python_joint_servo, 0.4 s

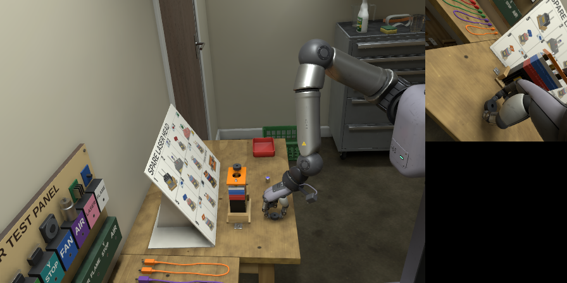R joints 126 2 30 120 -126 -46 140, 451 -17 15, 0 0 -100, 99 -14 0, 14, tips 13 21 104, 13 57 105, 6 38 53, -9 36 47. Torso joints 749. Base. Camera 586 770 734, 3 -87 -49, -100 2 -10
arm.servo_j([2.199, 0.040, 0.531, 2.094, -2.199, -0.797, 2.438])
arm.gripper.move(0.014)
arm.move_thumb(0.013, 0.021, 0.104)
arm.move_index(0.013, 0.057, 0.105)
arm.move_middle(0.006, 0.038, 0.053)
arm.move_ring(-0.009, 0.036, 0.047)
torso.move(0.749)
base.move(0.000, 0.000, 0.000)

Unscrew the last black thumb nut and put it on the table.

arm.servo_j([2.284, 0.045, 0.560, 2.114, -2.059, -0.799, 2.390])
arm.gripper.move(0.022)
arm.move_thumb(0.013, 0.015, 0.104)
arm.move_index(0.013, 0.064, 0.105)
arm.move_middle(0.006, 0.038, 0.058)
arm.move_ring(-0.009, 0.034, 0.054)
